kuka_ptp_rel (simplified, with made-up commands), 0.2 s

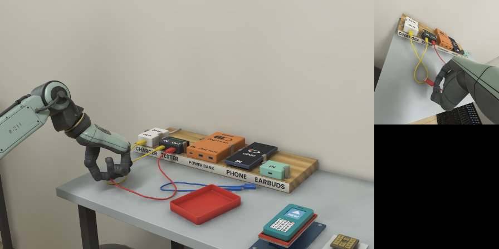R joints -27 -9 116 -22 -78 37, 484 134 29, 0 0 -100, 98 -20 0, 0, tips 23 46 129, 26 62 131, 8 53 82, -13 49 73. Torso joints 688. Base. Camera 80 -916 543, 48 81 -32, 85 -52 -3

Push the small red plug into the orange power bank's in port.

PTP_REL {A1 0.09, A2 2.50, A3 1.96, A4 -0.99, A5 -5.40, A6 0.77}
GRIP(0.6)
SET_thumb({thumb_x 0.3, thumb_y 1.1, thumb_z -0.5})
SET_index({index_x 0.1, index_y -1.0, index_z -0.5})
SET_middle({middle_x 0.0, middle_y 0.1, middle_z -1.2})
SET_ring({ring_x 0.0, ring_y 0.0, ring_z -1.1})
